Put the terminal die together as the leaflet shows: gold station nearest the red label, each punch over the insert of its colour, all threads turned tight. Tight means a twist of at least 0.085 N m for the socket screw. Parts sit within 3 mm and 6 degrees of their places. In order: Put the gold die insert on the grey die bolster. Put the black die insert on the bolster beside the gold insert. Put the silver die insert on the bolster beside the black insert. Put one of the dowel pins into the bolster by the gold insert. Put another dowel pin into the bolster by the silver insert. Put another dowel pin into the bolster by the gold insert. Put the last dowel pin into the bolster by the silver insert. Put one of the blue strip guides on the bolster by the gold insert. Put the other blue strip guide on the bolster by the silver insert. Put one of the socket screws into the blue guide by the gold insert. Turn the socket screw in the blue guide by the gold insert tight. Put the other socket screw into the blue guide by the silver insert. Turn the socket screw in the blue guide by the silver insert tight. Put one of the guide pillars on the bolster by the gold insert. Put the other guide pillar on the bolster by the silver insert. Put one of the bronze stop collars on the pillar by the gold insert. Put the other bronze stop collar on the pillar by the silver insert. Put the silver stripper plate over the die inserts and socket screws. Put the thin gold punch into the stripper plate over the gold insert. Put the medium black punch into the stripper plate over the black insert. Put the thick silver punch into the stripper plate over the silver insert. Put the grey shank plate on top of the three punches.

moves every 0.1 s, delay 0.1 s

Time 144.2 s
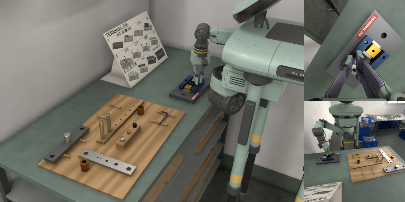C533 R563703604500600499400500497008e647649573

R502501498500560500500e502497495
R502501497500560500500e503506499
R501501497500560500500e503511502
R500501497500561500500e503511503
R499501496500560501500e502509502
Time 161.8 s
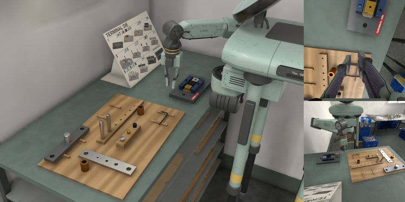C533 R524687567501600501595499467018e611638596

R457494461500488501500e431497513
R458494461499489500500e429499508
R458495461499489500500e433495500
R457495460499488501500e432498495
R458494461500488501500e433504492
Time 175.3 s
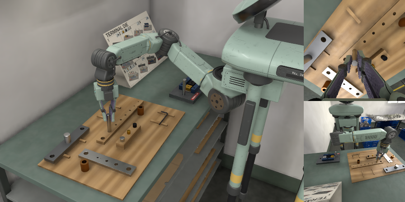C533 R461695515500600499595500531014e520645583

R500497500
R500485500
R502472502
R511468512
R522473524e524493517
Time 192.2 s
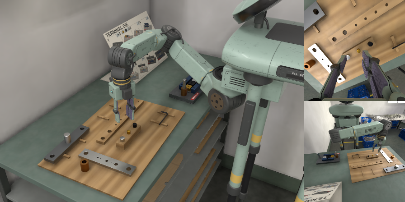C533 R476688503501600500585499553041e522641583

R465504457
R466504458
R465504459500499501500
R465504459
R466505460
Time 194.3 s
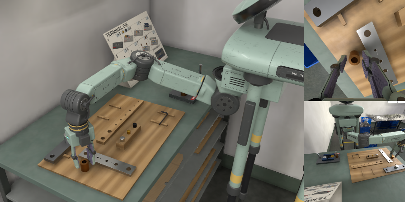C533 R444707465500600500584500555041e493652541

hold
hold
hold
R500500500500500501475
hold
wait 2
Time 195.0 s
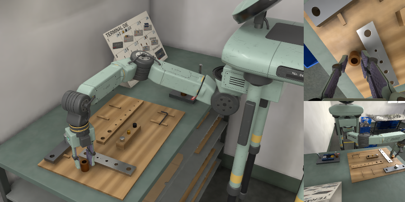C533 R444707465499600500584501555032e493652541

hold
hold
R501498500
R503486503
R506473508
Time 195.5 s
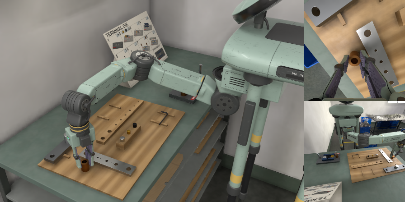C533 R445707465500600500584500555028e493652541

R515471521500498500500
R525478534500497499500
R531486541500497499500
R532490543500497499500
R533492543500496499500e524497545
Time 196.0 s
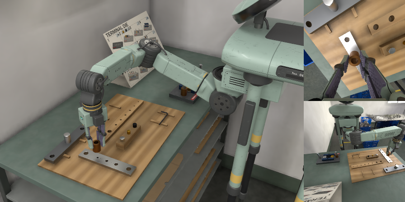C533 R456696480499600500582501558028e500645555

R533493544501496499500e527499544
R534493545501497499500e530500543
R534493545500497499500
R533493544500496499500
R533493544500496499500
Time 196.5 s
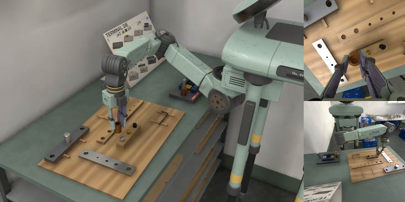C533 R473692503499600500578501563028e516644578

R532493543500497499500
R533493544501497499500e541509533
R533492544501496499500
R533492544500496499500
R534492545500497499500e557499524
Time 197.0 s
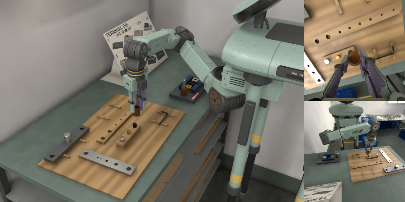C533 R491688525499600500573501568028e537647597

R533493544500497499500e560496519
R533493544500496499500e566493514
R533493544500496499500e564499510
R533492544501497499500e565498505
R533492544500497499500e567496499
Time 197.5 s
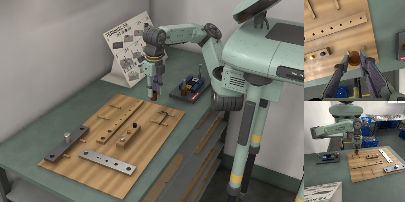C533 R508684548500600500569501572028e570647607

R533493544500496499500e565495493
R533493544500496500500e564496488
R532493543501497500500e560495483
R532492543501497500500e554496480
R532492543500497499500e549496478
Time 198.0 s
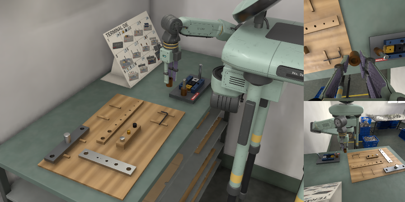C533 R526681571500600500565500576028e605646602

R533492544500497499500e546494475
R533493544501497500500e542493473
R533492544501496500500e536492473
R533492544501496499500e528498479
R533493545500497499500e522497481
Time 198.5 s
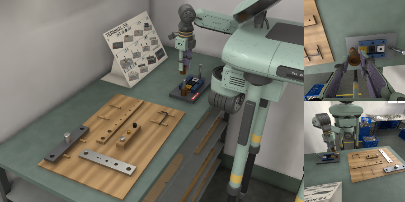C533 R544677594500600500560500580028e628644589

R532493543500497500500e518497483
R532492543501497500500e515498486
R532493543501496500500e511493486
R531496543501496499500e508494489
R525505535
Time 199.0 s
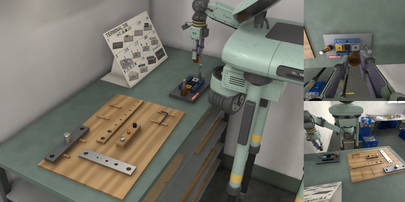C533 R561673617500600499554501584028e637642581

R517516524501498500500
R509521514
R504521506
R500512501
hold
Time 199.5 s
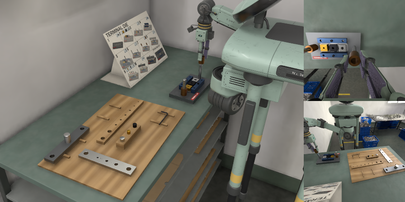C533 R568682626500600500552500585028e640647580

R499500499
hold
hold
R499500501
R499501501
R499504501e500498499
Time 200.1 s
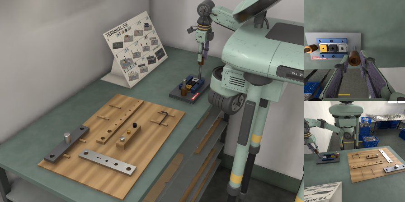C533 R568682626500600500552500585028e640648580

R499507500e501494496
R500510500e501491494
R500514500e503496495
R500521500
R500527500
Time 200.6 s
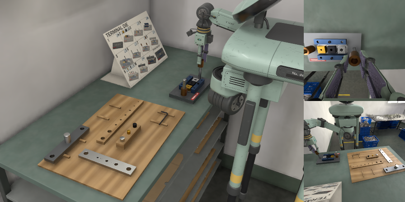C533 R567687627500600500552500585028e641645578

R500529500
R500528500
R500525500
R500520499
R500512500
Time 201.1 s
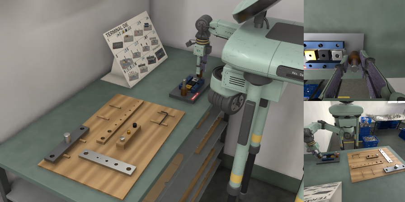C533 R567701627500600500552500585028e643652579

R500504500
hold
hold
R500501500500500500528
hold
hold
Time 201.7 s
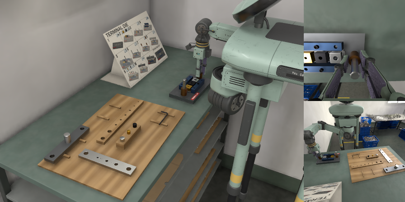C533 R567704627500600500552500585028e643654579

hold
hold
hold
hold
hold
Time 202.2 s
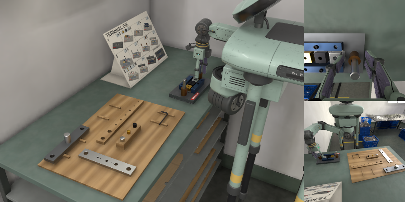C533 R567704627500600500552500585056e643654579

R500492500
R500478500
R500463500
R500452499
R494453491
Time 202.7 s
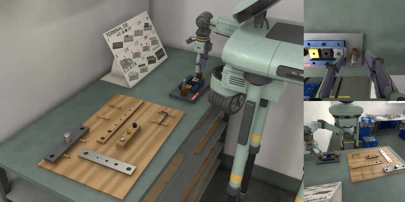C533 R567693626500600500552500585056e643650579

R484465476
R475481464e493490502
R471496457499499500500e493496505
R469504454e492498507
R469506454e489499510
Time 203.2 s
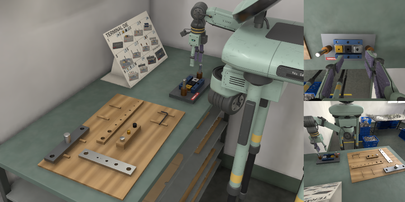C533 R557681611500600500552500586056e639642578

R469506453500499500500e486496511
R468506452e481499517
R468506452e476501521
R468507453e472498521
R468507453499499501500e466500524
